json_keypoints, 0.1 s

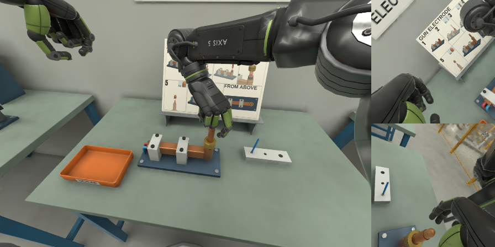R 414 -15 1037, 1 0 -100, -64 -77 0, 58, tips 15 10 124, 24 83 125, 6 83 125, -10 40 66, -21 39 60. L 387 301 1214, 0 0 -100, -97 25 0, 9, tips 17 -30 106, 18 -64 108, 7 -44 74, -10 -40 66, -21 -39 60. Base. Head 9 41. Camera 104 16 1310, 74 11 -66, 15 -99 0
{"right": {"points": [413.5, -15.0, 1157.4, 439.3, 14.9, 1037.5, 389.2, -45.0, 1037.2], "thumb": [14.9, 10.2, 124.3], "index": [23.6, 83.2, 125.4], "middle": [6.0, 83.3, 125.2], "ring": [-9.8, 40.1, 66.2], "little": [-21.3, 39.3, 59.9]}, "left": {"points": [386.3, 300.1, 1333.7, 372.6, 304.3, 1213.7, 400.8, 297.0, 1213.7], "thumb": [17.3, -29.8, 106.4], "index": [17.8, -64.0, 107.8], "middle": [6.5, -43.8, 74.2], "ring": [-10.2, -40.2, 66.2], "little": [-20.9, -38.8, 59.9]}, "base": [0.0, 0.0, 0.000], "head": [0.151, 0.721]}

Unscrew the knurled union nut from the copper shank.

{"right": {"points": [414.6, -16.8, 1143.4, 449.9, 1.8, 1023.7, 380.4, -34.0, 1023.2], "thumb": [15.1, 9.9, 124.4], "index": [23.4, 83.0, 125.4], "middle": [6.0, 83.8, 125.3], "ring": [-9.8, 40.1, 66.5], "little": [-21.1, 38.9, 59.7]}, "left": {"points": [387.6, 299.4, 1333.1, 373.6, 303.6, 1213.1, 402.0, 296.3, 1213.1], "thumb": [17.5, -29.3, 106.5], "index": [17.8, -64.1, 107.9], "middle": [6.0, -43.8, 74.4], "ring": [-9.8, -40.2, 66.2], "little": [-20.5, -38.8, 60.0]}, "base": [-0.1, 0.2, 0.000], "head": [0.148, 0.719]}
